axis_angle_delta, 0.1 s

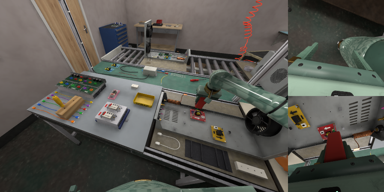R 524 -387 1009, 21 -8 -97, 36 93 0, 42. L 111 325 674, 37 -11 -92, -26 -97 1, 110. Base. Head -2 45. Camera 119 -3 1472, 71 -2 -71, -3 -100 0

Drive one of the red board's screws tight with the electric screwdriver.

right position: -0.1 0.0 0.1; gripper: 0.1
left position: 0.0 0.0 0.0
base: 0.0 0.0 0.0
